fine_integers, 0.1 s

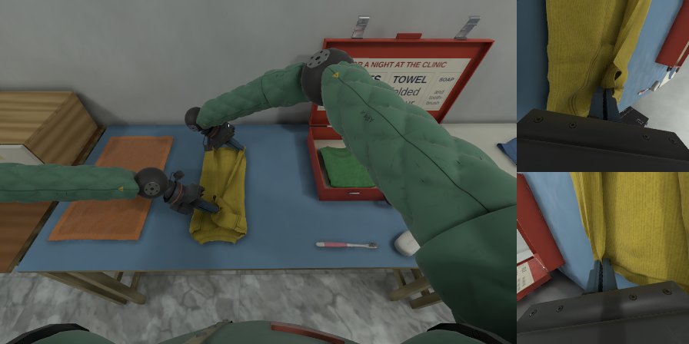R 814 80 22, 0 -71 -71, 0 71 -71, 3. L 511 151 39, 1 -70 -71, 0 -71 70, 3. Base. Head 0 50. Camera 141 7 682, 64 0 -77, 0 -100 0
81409,8046,2237,22,-28998,12061,336,51108,15074,3902,23603,29,83,345,0,0,0,-8,8710

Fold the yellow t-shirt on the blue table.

81451,7991,2168,33,-29007,12060,98,51050,15115,3671,23598,21,62,137,2,-2,0,-10,8708
